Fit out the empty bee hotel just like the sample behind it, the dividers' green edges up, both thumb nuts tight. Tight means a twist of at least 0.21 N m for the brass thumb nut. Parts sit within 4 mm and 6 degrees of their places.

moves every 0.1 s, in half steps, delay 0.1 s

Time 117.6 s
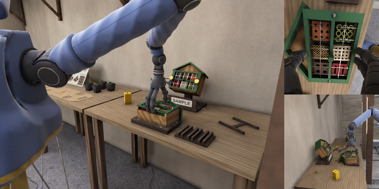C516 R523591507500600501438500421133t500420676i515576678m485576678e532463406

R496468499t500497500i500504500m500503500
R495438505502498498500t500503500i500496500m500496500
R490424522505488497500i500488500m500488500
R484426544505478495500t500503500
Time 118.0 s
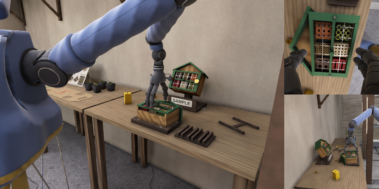C516 R522581509501600503442502419129t500421676i515573678m485573678e529458405

R480454561505470493500i500489500m500488500
R477480571507464493500i500488500m500488500
R476496575508464491500i500488500m500488500
R476498573508464489500i500488500m500488500
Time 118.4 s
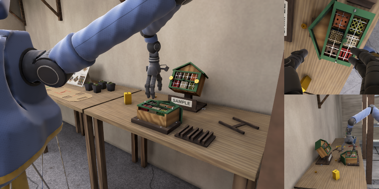C516 R519575522505600507460508409116t500421676i515560678m485559678e531458412

R472498572508464489500i500488500m500488500e514506557
R472496572508464489500i500488500m500488500e509500559
R476496575508464489500i500488500m500488500e505496560
R478498573506464489500i500488500m500488500
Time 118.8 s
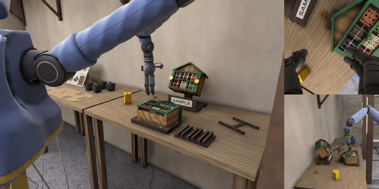C516 R514575539510599513488515402102t500421676i515546678m485545678e533457426

R482498574504462489500i500488500m500488500
R484498576504462489500t500507501i500499500m500499500
R488498575502464490500t500521501i500497499m500497499
R492498576502464490500t500514500i500496500m500496500
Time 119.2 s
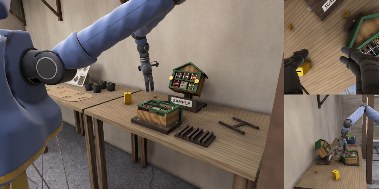C516 R510575558514597518520515403084t500429677i515536678m485535678e530451446

R496498577500462490500t500516499
R498498577498462491500t500515499i500495500m500496500
R502498578495462493500t500514500
R506500576495462493500t500512500
